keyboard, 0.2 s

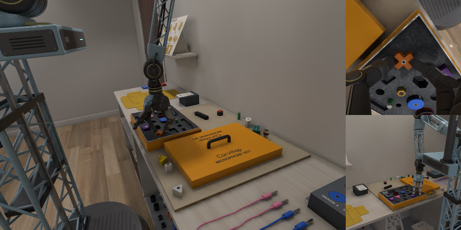R -98 404 813, -2 100 1, -93 -2 38, 32, tips 0 -29 176, 30 117 163, 0 26 178, -30 118 162. Base. Camera 1242, -3 39 92, 100 9 0

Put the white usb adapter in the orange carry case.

> d5 r12 s25 e4 x3 thumb 0 3 0 index 0 5 -4 middle 0 -1 0 ring 0 3 -1
